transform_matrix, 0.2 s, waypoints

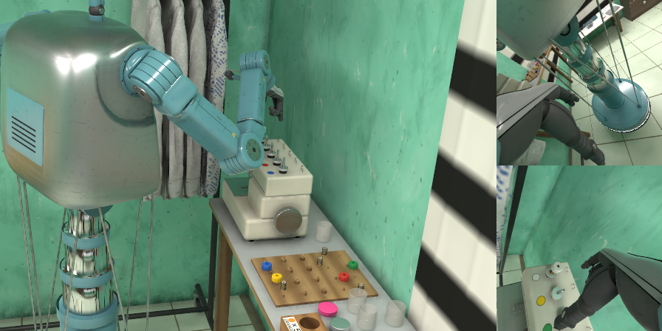R 524 -138 1047, 0 0 -100, 99 14 0, 71, tips 15 -11 123, 15 106 124, 6 43 74. L 127 262 829, -1 9 -100, 8 99 9, 96, tips 15 12 123, 21 -106 124, 4 -106 125. Base. Camera -889 -1500 1752, 64 65 -40, 73 -68 6
right matrix: -0.136 0.991 0.001 0.524 0.991 0.136 -0.002 -0.138 -0.002 0.001 -1.000 1.047; gripper: 0.071; thumb: 0.015 -0.011 0.123; index: 0.015 0.106 0.124; middle: 0.006 0.043 0.074
left matrix: -0.997 0.080 -0.005 0.127 0.080 0.993 0.090 0.262 0.012 0.089 -0.996 0.829; gripper: 0.096; thumb: 0.015 0.012 0.123; index: 0.021 -0.106 0.124; middle: 0.004 -0.106 0.125
base: 0.000 0.000 0.000

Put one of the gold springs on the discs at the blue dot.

right matrix: -0.136 0.991 0.001 0.517 0.991 0.136 -0.002 -0.153 -0.002 0.001 -1.000 1.047; gripper: 0.057; thumb: 0.015 0.002 0.124; index: 0.015 0.097 0.125; middle: 0.006 0.043 0.073
left matrix: -0.997 0.080 -0.005 0.128 0.080 0.993 0.090 0.262 0.012 0.089 -0.996 0.828
